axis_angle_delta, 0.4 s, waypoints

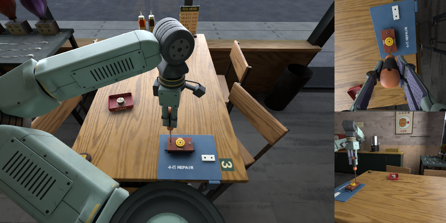R 541 -12 202, 0 0 -100, -98 19 0, 30. Base. Head 0 50. Camera 233 0 597, 64 0 -77, 0 -100 0

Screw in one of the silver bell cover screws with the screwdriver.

position: 0.0 -0.2 -0.2; rotation: 0.00 0.00 -1.00 54.5; gripper: 2.2
